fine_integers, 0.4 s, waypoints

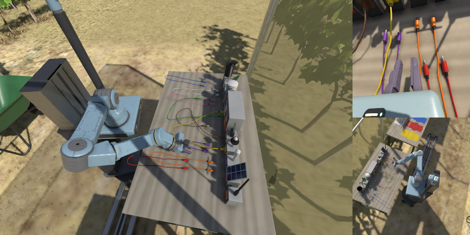R 514 -260 54, 76 -10 -64, -12 -99 1, 19. Camera 492 -643 812, -4 63 -77, 100 0 -6
51438,-25963,5352,27830,-1525,13087,1854

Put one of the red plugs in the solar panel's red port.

45281,-33934,3883,27893,-1333,13131,1854
